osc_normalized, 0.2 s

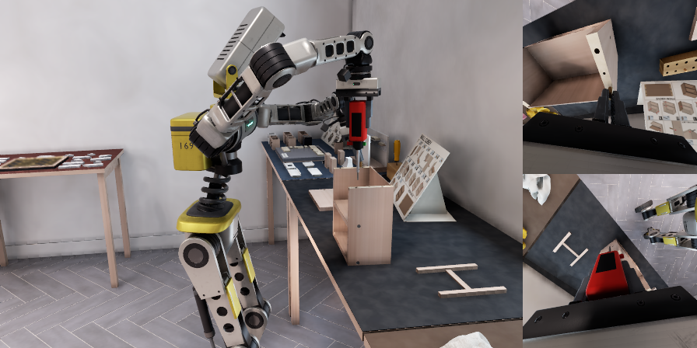R 443 -139 1240, 1 0 -100, -97 23 -1, 42. L 454 157 1076, 29 -8 -95, 24 97 -1, 6. Base. Camera 420 -1414 1432, -19 95 -25, 98 18 -3

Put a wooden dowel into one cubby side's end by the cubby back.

[0.000, 0.000, 0.000, 0.000, 0.000, 0.000, 0.42, 0.012, 0.006, -0.006, 0.000, 0.000, 0.000, 1.00, 0.000, 0.000, 0.000]
